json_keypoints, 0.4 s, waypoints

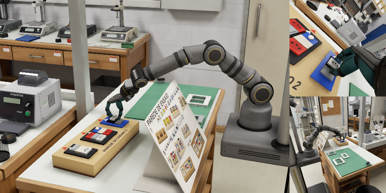R 635 194 88, 3 2 -100, 99 -11 3, 29, tips 12 18 105, 18 60 105, 3 60 105. Base. Camera 19 1576 793, 30 -88 -38, -95 -32 0
{"arm": {"points": [630.9, 192.1, 208.2, 610.4, 196.6, 87.5, 659.4, 191.3, 89.1], "thumb": [12.4, 18.3, 104.7], "index": [17.6, 60.3, 105.4], "middle": [3.0, 60.1, 105.1]}, "base": [0.0, 0.0, 0.000]}

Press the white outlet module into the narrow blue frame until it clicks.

{"arm": {"points": [631.2, 192.2, 221.0, 617.5, 196.2, 100.6, 652.7, 192.5, 101.7], "thumb": [12.4, 27.5, 104.6], "index": [17.6, 51.3, 105.4], "middle": [3.0, 52.1, 105.1]}, "base": [0.0, -0.7, 0.000]}
